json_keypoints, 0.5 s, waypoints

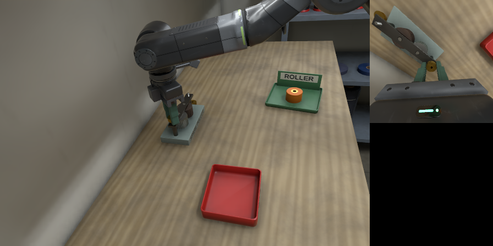R 764 95 89, 0 0 -100, -75 67 0, 25. Base. Camera 461 625 526, 36 -71 -61, -93 -35 -14
{"arm": {"points": [764.3, 94.7, 209.2, 781.0, 79.8, 89.2, 747.2, 110.0, 89.3]}, "base": [0.0, 0.0, 0.000]}

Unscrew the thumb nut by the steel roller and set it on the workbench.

{"arm": {"points": [764.6, 95.4, 209.2, 773.5, 98.6, 89.2, 754.7, 91.8, 89.2]}}
